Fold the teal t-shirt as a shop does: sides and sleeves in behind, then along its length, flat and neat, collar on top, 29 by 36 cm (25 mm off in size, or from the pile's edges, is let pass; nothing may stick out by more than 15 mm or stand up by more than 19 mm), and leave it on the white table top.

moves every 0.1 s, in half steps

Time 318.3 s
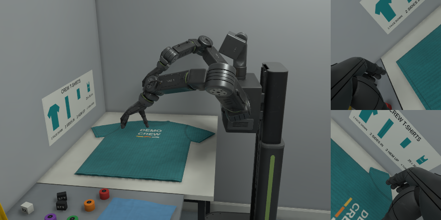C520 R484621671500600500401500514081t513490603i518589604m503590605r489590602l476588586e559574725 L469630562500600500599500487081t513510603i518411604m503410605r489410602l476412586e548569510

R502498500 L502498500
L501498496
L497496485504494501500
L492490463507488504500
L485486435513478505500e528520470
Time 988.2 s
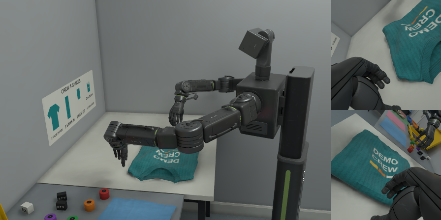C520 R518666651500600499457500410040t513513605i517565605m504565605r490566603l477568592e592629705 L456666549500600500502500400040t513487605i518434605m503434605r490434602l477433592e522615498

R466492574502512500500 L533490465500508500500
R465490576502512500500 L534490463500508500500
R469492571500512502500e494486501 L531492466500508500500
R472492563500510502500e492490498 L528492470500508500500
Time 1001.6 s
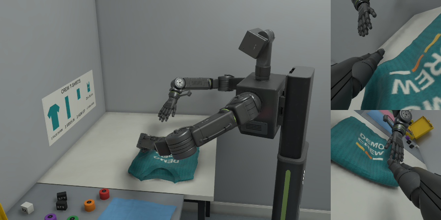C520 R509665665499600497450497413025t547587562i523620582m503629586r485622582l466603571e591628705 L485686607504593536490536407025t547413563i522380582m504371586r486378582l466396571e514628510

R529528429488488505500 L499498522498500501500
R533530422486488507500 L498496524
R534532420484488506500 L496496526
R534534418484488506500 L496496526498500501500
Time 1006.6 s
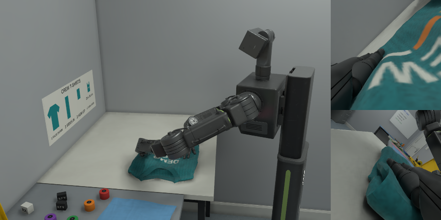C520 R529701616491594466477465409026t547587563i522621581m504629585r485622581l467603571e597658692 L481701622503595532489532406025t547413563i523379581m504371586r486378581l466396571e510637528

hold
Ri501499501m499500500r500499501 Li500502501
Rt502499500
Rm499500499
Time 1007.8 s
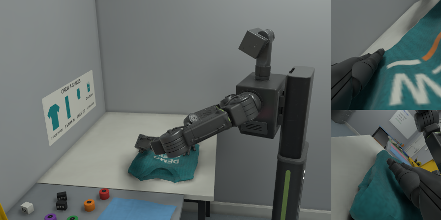C520 R529695616491594467477465409024t547587562i523620582m503628587r485621582l467603571e596656694 L481695622503595532489532406024t547413563i522381583m504371586r486378581l466396571e509634526

R503442503 L503444495
R506460510 L504460484
R510472519 L501474469i500499499
R517484533 L500484447502500499500
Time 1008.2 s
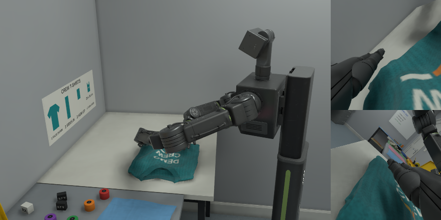C520 R529688617491594467477466409024t547587562i523620582m503627588r485621582l467603571e596652696 L481688620503595532489532406025t547413563i522380582m504371586r486378581l466396571e509628523

R524488545 L501490426
R531492559 L500492405
R535492570 L500494391502500500500
R538496575e554482533 L499496385
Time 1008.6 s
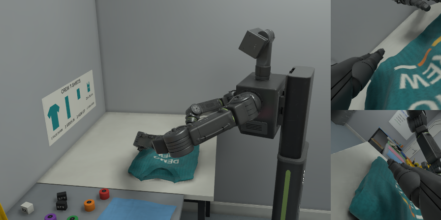C520 R533686626491594467477465409024t547587562i523620582m503627588r485621582l467603571e603651701 L481686606503594533490533406025t547413563i522379581m504371586r486378581l466396571e513628512

R536496572 L500498389502500499500
R531498561 L500498405
R523498549 L501498426
R515500530 L501498453
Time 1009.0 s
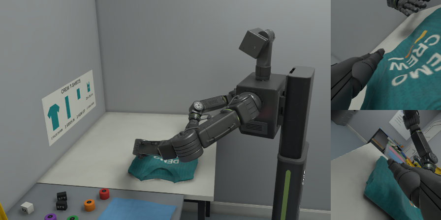C520 R538686636491594467477465409024t547587562i523620582m503627588r485621582l467603571e610648705 L481686590504594534490534407025t547413563i522379581m504371586r486378581l466396571e520626502

R508500516
hold
hold
hold
R502502500 L502502500
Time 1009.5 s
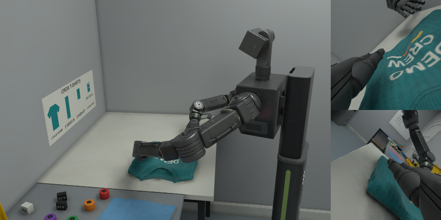C520 R538686638491594467477465409024t547587562i523620582m503627588r485621582l467603571e612648706 L481686587504594534490534407025t547413563i522379581m504371586r486378581l466396571e521626500

R502506499 L502506500
R500512498 L502512500
R501518496 L504518501
R501522496 L504522499e494504509
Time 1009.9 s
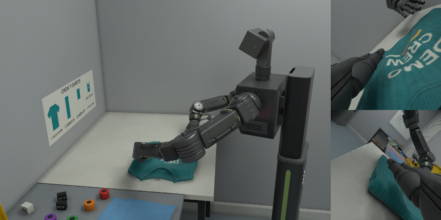C520 R538688638491594467477466409024t547587562i523620582m503627588r485621582l467603571e611649706 L481688587504594534490534407025t547413563i522379581m504371586r486378581l466396571e521626501

R501526496 L504526499
R501530496 L502528499
R501530496 L502528499
R499530496 L504530501
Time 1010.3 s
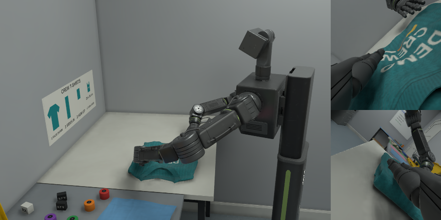C520 R538692637491594467477466409024t547587562i523620582m503627588r485621582l467603571e611651704 L482692587504594534490534407025t547413563i522379581m504371586r486378581l466396571e520627502

R499530496 L504528501
R499530494 L504530501
R501530494 L504528499
R501528496 L504526499
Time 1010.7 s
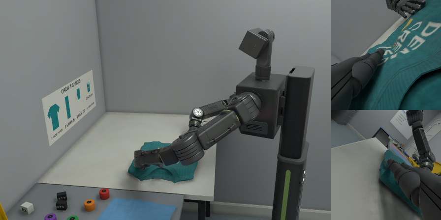C520 R538697636491594467477465409024t547587562i523620582m503627588r485621582l467603571e611653703 L482697587504594534490534407025t547413563i522379581m504371586r486378581l466396571e520630503

R500524498 L504524499
R500520498 L502518500
R500516498m500502497 L502514500
Rm500503496
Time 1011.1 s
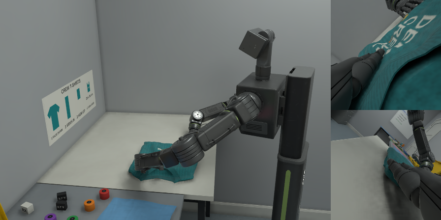C520 R537701636491594466477465409025t547587562i523620581m503628587r485621582l467603571e611655701 L482701587504594534490534407025t547413563i522379581m504371585r486378581l466396571e520632504

Ri499500500m500502497 L502504500i500501501
Rm500502497
Rm500502496 Lm500501501
Rm500502496 Li500502502
Rm501502495 Lm500501502
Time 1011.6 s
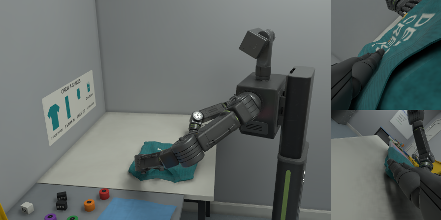C520 R537701636491594466477465409026t547587562i522621581m503630585r485622582l467603571e611655701 L482701587504594534490535407025t547413563i522379581m504371585r486378581l466396571e520632504

Ri500500501m501502495
R502494500m501503494 L502496499
R502488500m500503493 L502488499i500502502
R502480500i500500501m500503493 L502480500m500502502
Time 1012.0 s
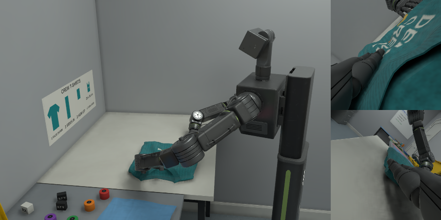C520 R537701636491594466477465409027t547587562i522621581m504632582r485622582l467603571e611655701 L482701587504594534490535407025t547413563i522379581m504371586r486378581l466396571e520632504

R502472499i500500499m500500499e495482511 L502472500m500501501
R502462499m500498503 L502462500
R502456499m500496507 L502456500i500499500m500499499
R502452500i500501499m500498504 L502450500
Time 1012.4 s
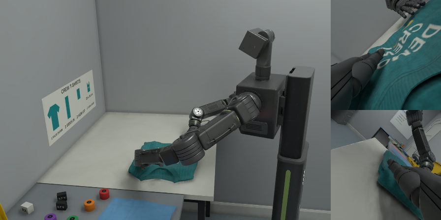C520 R537695636491594467477466409025t547587562i522619583m504630584r485621582l467603571e610652703 L482695587504594534490534407025t547413563i522380582m504371586r486378581l466396571e520629502

R502452500i500502498m500498503 L502450500i500499499
R502454500 L502454500m500499499
R502460500i501502498 L502458500
R502468500 L502466499m500499499
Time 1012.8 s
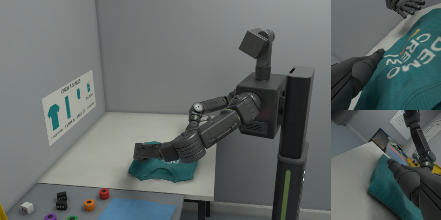C520 R537688636491594467477466409025t547587562i522621581m504629586r485621582l467603571e610649705 L482688587504594534490534407024t547413563i522381584m504370585r486378581l466396571e521626500

R502474500 L502474500i500501500m500499499
Ri500501499 L502484500
Li500501500
R502496500 Li500496495
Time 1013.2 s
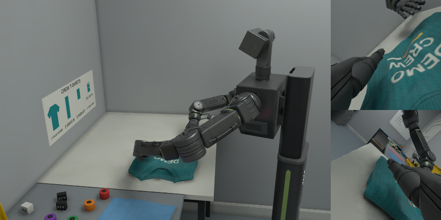C520 R537685636491594467477466409026t547587562i523622580m504629586r485621582l467603571e610648705 L482685587504594534490534407023t547413563i522385587m504370584r486378581l466396571e521625500

hold
hold
hold
R497492503502502499500 L492494498498500501500
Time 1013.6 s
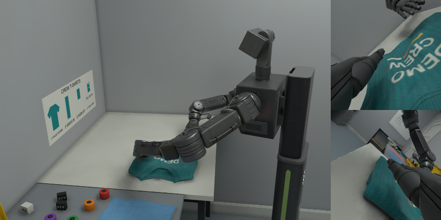C520 R537685636491594467477466409026t547587562i523622580m504629586r485621582l467603571e610648705 L482685587504594534490534407024t547413563i522382585m504370584r486378581l466396571e521625500

R490486506507504498500 L480488497493500502500
R481474510511506497500 L462482495487502503500
R474466512518508494500 L448476494483502504500
R465456516522510493500 L432470494478504505500
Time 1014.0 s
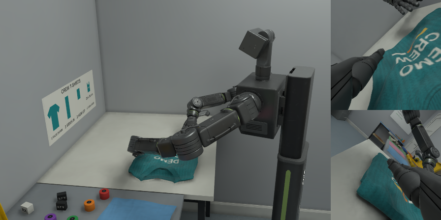C520 R534681638493596473473473408026t547587562i523622580m504629586r485621582l467603571e607645706 L476683586503596527488528405024t547413563i522382585m504370584r486378581l466396571e519624502

R458448521525510492500 L420464491474504504500
R454442522527512490500 L412460491470504505500
R453440524527512490500 L412458491470504505500
R458444521527512492500e445440497 L418462491472504506500
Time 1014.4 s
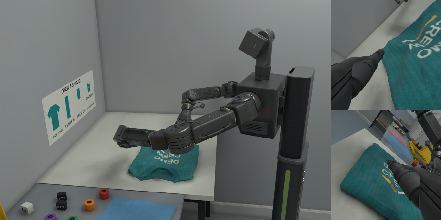C520 R526673641497599488466488407026t547587562i523622580m504629586r485621582l467603571e599638706 L462677583502599513486513402024t547413563i522382585m504370584r486378581l466396571e513623510

R462450520524512493500e452446495 L428466491474502504500
R472460516520510494500 L442472492480502506500
R479468511514506495500 L456478496485502505500
R488480507509504498500 L474484498
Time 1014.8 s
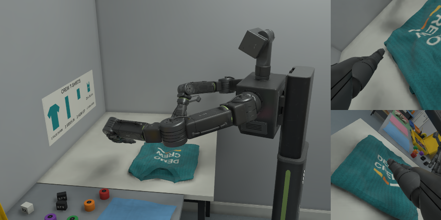C520 R522667644500600499462499408026t547587562i523622580m504629586r485621582l467603571e592630705 L452673582500600502484502401024t547413563i522382585m504370584r486378581l466396571e508620520

R495490503504502499500
L498494500498500501500
R502498500
hold
hold
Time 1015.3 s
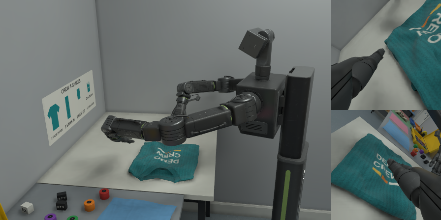C520 R521666644500600500461500408026t547587562i523622580m504629586r485621582l467603571e591629705 L451672581500600500484500401024t547413563i522382585m504370584r486378581l466396571e508619521

Lm500501501
Lt509507504i500501502m500504504r500501501
Lt519528517i498511510m500509509r500505505l501501501
Lt512553532i497518514m500522515r502511510l503505506
Lt484572537i496525516m500532516r503525517l506508509
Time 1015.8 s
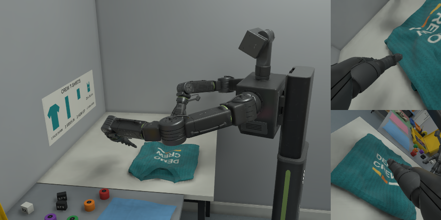C520 R521666644500600500461500408026t547587562i523622580m504629586r485621582l467603571e591629705 L451672581500600500484500401037t563435577i520391593m504380594r486383586l467398573e508619521

Lt451574526m500530511l507510510
Lt457550512i499512506m500519505r502515508l507511509
Lt471526501r501511505
Lt488511498r501507503
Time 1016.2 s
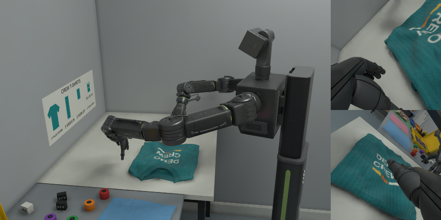C520 R521666644500600500461500408026t547587562i523622580m504629586r485621582l467603571e591629705 L451672581500600500484500401081t518507605i518410604m504410605r489407601l476411585e508619521

Ll501502501
Lt496503499l501501501
Rt510492505i499495506m500498503
Rt519470519i497485515m499488511r501495505l501499502
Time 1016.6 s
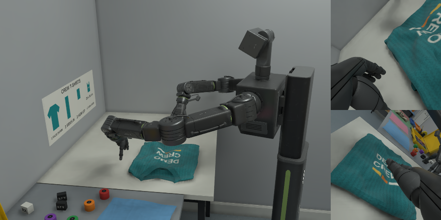C520 R521666644500600500461500408028t551584565i522620583m504628587r485621582l467603571e591629705 L451672581500600500484500401081t513511603i518411604m504410605r490410602l476412586e508619521

Rt510445534i496476520m499478516r502489510l503496505
Rt480426538i496476517m499467516r504476517l506491510
Rt454428526i498483510m500475510r503480513l507489510 Ll500499500
Rt457455511i499489505m500485504l507489509
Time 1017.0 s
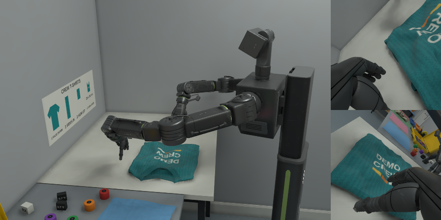C520 R521666644500600500461500408068t543516604i518595602m503597604r488601598l472596580e591629705 L451672581500600500484500401081t513511603i518411604m504410605r490410602l477413586e508619521

Rt474474499m500492501r501489504
Rt490488497l502497502
Rt493494498
hold
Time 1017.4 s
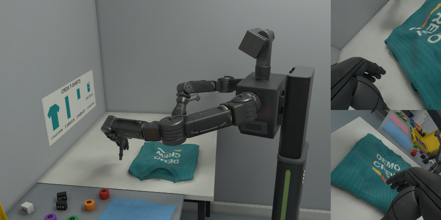C520 R521666644500600500461500408081t515490603i518590604m503590605r489591602l476588585e591629705 L451672581500600500484500401081t513511603i518411604m504410605r490410602l477413586e508619521

hold
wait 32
L504502501t500499500i500505501m500502500r500502500l500502501
L504506501t500493501i500510501m500508500r500507500l500506503
L504512501t500488501i500515501m500512500r500512500l500510505
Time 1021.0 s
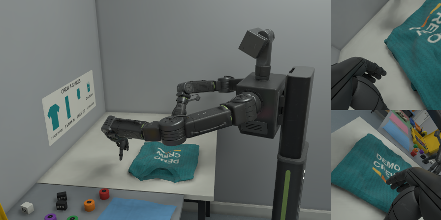C520 R521666644500600500461500408081t513490603i518590604m503590605r489590602l476588585e591629705 L451673581500600500484500401081t513510603i518414605m504411605r490411602l477415587e508620521

L502516499t500485501i500513500m500512500r500511500l500511503
L502522499t500487500i500512500m500512500r500511500l500512502
L502526499t500488500i500511500m500512500r500512500l500506500
L504528499t500494500i500505500m500512500r500512500l500505500
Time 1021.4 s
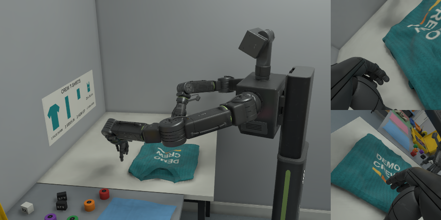C520 R521666644500600500461500408081t513490603i518590604m503590605r489590602l476588585e591629705 L451676581500600500484500401050t513492604i518432605m504428605r490427602l477431592e508621522

L504530499t500495500i500505500m500505500r500505500l500503500
L504530499t500496500i500502500m500504500r500505500l500503500
L502530499
L502530499t500498500i500502500
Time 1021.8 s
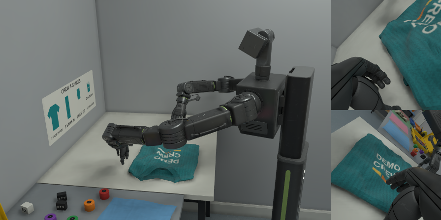C520 R521666644500600500461500408081t513490603i518590604m503590605r489590602l476588585e591629705 L451681581500600500484500401038t513487605i518436605m504435605r490435602l477434592e508624523

L504530499t500494499i500504499m500503499r500501500
L504530499t500499500i500501500m499500500
L502528499i500499500
L502526499
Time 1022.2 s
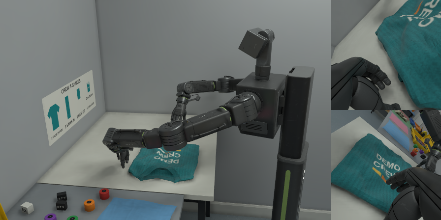C520 R521666644500600500461500408081t513490603i518590604m503590605r489590602l476588585e591629705 L451687581500600500484500401035t513484604i518438605m503436605r490436602l477434592e508626524

L504524499
L504518499
L502514499
hold
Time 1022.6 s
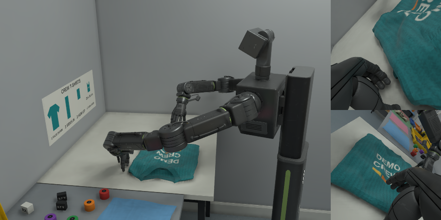C520 R521666644500600500461500408081t513490603i518590604m503590605r489590602l476588585e591629705 L451690580500600500484500401036t513485604i518437605m503436605r490436602l477434592e508628524

hold
hold
L504498501
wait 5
L504496501
hold
hold
hold
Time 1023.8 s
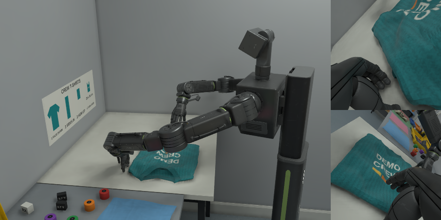C520 R521666644500600500461500408081t513490603i518590604m503590605r489590602l476588585e591629705 L451691581500600500484500401036t513485604i518437605m503436605r490436602l477434592e508628524

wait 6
L506498499
L509498498
L513498497
L515498497e500492492
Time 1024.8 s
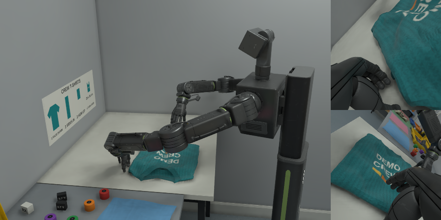C520 R521666644500600500461500408081t513490603i518590604m503590605r489590602l476588585e591629705 L452691580500600500484500401036t513485604i518437605m503436605r490436602l477434592e508628523

L519498496
L521498497
L526498496m501500500
L526498496
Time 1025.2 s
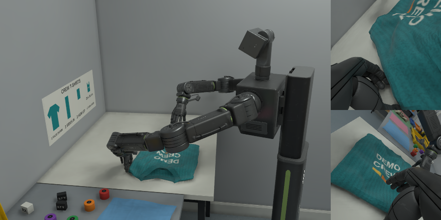C520 R521666644500600500461500408081t513490603i518590604m503590605r489590602l476588585e591629705 L455691580500600500484500401036t513485604i518437605m503436605r490436602l477434592e509626520

L524498495
L522498495
L517498496
L515498499
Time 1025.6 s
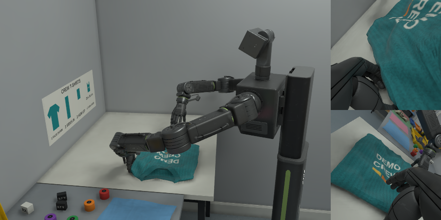C520 R521666644500600500461500408081t513490603i518590604m503590605r489590602l476588585e591629705 L458691579500600500484500401036t513485604i518437605m504436605r490436602l477434592e511626517

hold
hold
hold
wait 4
L496498501
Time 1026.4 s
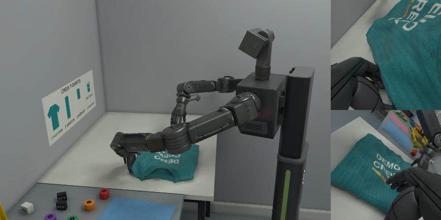C520 R521666644500600500461500408081t513490603i518590604m503590605r489590602l476588585e591629705 L459691579500600500484500401036t513485604i518437605m504436605r490436602l477434592e511626516

L487498503
L476496507
L470494507
L471490508
